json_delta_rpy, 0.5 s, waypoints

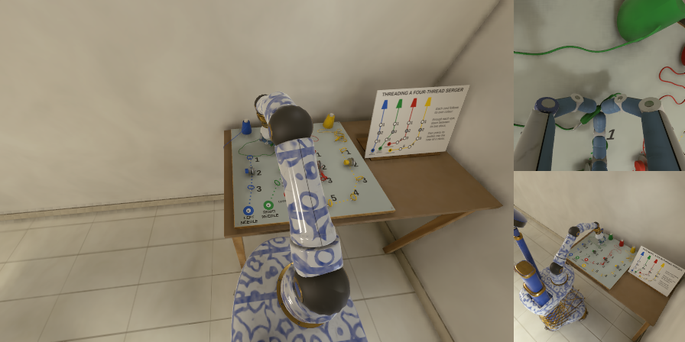R 674 -17 805, 17 -25 -95, -26 -95 20, 10, tips 0 -13 132, 10 6 131, -11 7 132. Base. Head -6 51. Camera 15 143 1430, 62 -7 -78, -11 -99 0

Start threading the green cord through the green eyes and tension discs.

{"arm": {"position": {"x": -3.3, "y": -11.7, "z": 0.0}, "rotation": {"roll": 2.9, "pitch": 0.3, "yaw": 19.8}, "grip": 0.06, "thumb": {"thumb_x": 0.0, "thumb_y": 0.5, "thumb_z": -0.9}, "index": {"index_x": 1.3, "index_y": 0.8, "index_z": 0.9}, "middle": {"middle_x": 1.0, "middle_y": -1.4, "middle_z": -0.7}}, "base": {"forward": 0.1, "left": 0.0, "turn_left": 0.0}, "head": {"pan": 0.1, "tilt": 0.0}}
